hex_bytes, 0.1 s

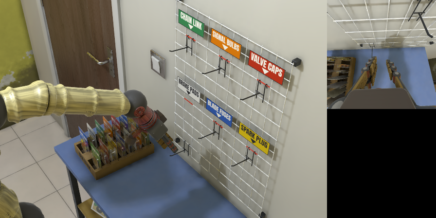R 11 1013 1039, 38 88 29, 61 0 -80, 31. Base. Camera 1249, -1 64 77, 100 1 0

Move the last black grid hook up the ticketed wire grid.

7E174B8D67F482B7FEC3D800800800
